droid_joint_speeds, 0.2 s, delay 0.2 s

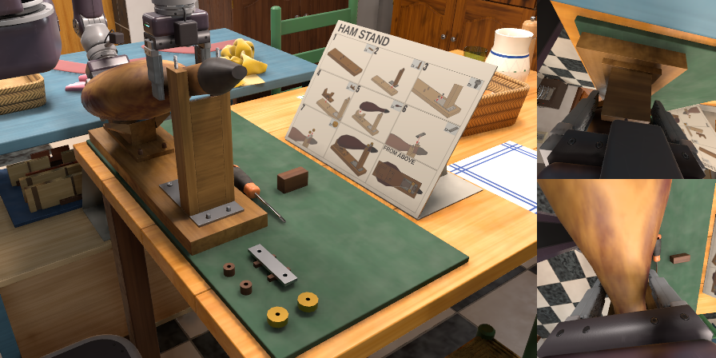R joints -12 11 46 112 -5 12 107, 322 -135 1004, -2 -2 -100, 100 0 -2, 73. L joints 33 56 50 77 61 43 -4, 321 197 853, 2 -69 -72, 100 2 1, 94. Torso joints 851. Base. Camera -22 -930 1310, 47 73 -50, 84 -55 -1

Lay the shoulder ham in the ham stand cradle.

[-0.01, 0.04, 0.01, -0.04, 0.00, 0.00, 0.01, 0.33, -0.01, 0.06, -0.03, -0.05, -0.02, 0.01, 0.04, 0.00, -0.002, 0.000, 0.000, 0.00]
